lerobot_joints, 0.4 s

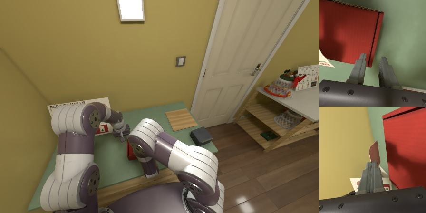R joints -48 23 43 121 46 -77 -85, 424 -22 151, 95 1 -30, -30 0 -95, 0. L joints -10 33 5 105 3 35 8, 468 112 131, 4 -4 -100, -1 100 -4, 30. Torso joints 630. Base. Camera 24 -19 774, 73 -18 -66, -24 -97 0
{"right_j1.pos": -47.7, "right_j2.pos": 23.1, "right_j3.pos": 42.7, "right_j4.pos": 121.1, "right_j5.pos": 45.8, "right_j6.pos": -77.1, "right_j7.pos": -84.5, "right_grip.pos": 0, "left_j1.pos": -9.8, "left_j2.pos": 33.3, "left_j3.pos": 4.6, "left_j4.pos": 104.7, "left_j5.pos": 3.4, "left_j6.pos": 34.8, "left_j7.pos": 7.6, "left_grip.pos": 31, "t1.pos": 629.8, "forward.pos": 0.0, "left.pos": 0.0, "turn_left.pos": 0.0}

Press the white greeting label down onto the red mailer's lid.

{"right_j1.pos": -48.9, "right_j2.pos": 25.0, "right_j3.pos": 42.5, "right_j4.pos": 121.2, "right_j5.pos": 46.3, "right_j6.pos": -67.9, "right_j7.pos": -82.4, "right_grip.pos": 0, "left_j1.pos": -16.6, "left_j2.pos": 38.5, "left_j3.pos": 3.9, "left_j4.pos": 97.2, "left_j5.pos": 15.3, "left_j6.pos": 37.4, "left_j7.pos": 4.5, "left_grip.pos": 31, "t1.pos": 629.8, "forward.pos": 0.0, "left.pos": 0.1, "turn_left.pos": 0.0}
